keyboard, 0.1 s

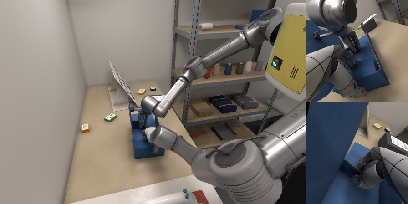R -80 666 830, -15 98 -12, -11 10 99, 0, tips 18 44 133, 24 57 135, 7 56 135, -11 47 129. L -6 628 630, -11 98 18, 34 20 -92, 69, tips 12 -9 134, 25 -93 135, 7 -94 135, -12 -93 131. Base. Camera 700, 0 51 86, 100 0 0

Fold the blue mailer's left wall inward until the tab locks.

L> a1 f1 i2 e3 j1 x1
